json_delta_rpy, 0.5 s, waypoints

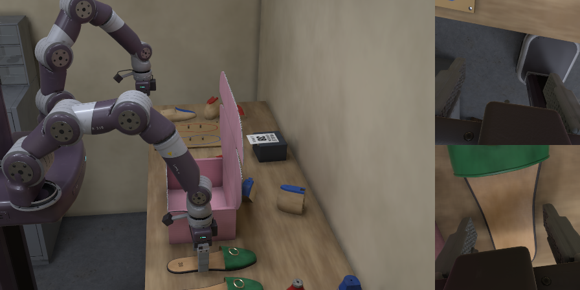R 491 -242 25, 0 0 -100, 9 -100 0, 80. L 334 360 222, 0 0 -100, 0 -100 0, 94. Base. Camera 421 -1293 949, 10 88 -47, 99 -11 0

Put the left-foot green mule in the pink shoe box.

{"right": {"position": {"x": 0.4, "y": -0.2, "z": -10.2}, "rotation": {"roll": -0.1, "pitch": -0.4, "yaw": 0.0}}, "left": {"position": {"x": -0.1, "y": 0.0, "z": 0.0}}}
